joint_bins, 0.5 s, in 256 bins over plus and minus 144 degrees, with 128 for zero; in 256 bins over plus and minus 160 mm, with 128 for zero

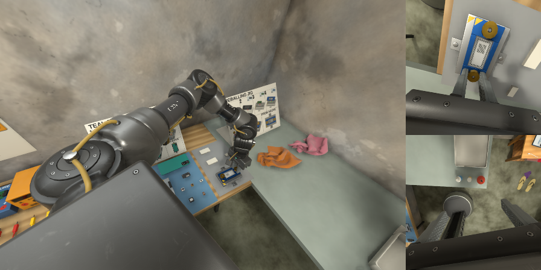R joints -24 144 26 110 -60 41 146, 460 -387 447, 0 0 -100, 0 -100 0, 110. L joints 88 26 -126 85 -52 1 -42, 543 262 43, 1 0 -100, 21 98 0, 23. Torso joints 819. Base. Head 46 44. Camera 108 58 717, 50 52 -70, 72 -70 0

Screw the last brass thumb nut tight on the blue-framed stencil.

128 128 128 128 128 128 128 255 128 128 128 128 127 129 71 36 126 128 128 128 128 128
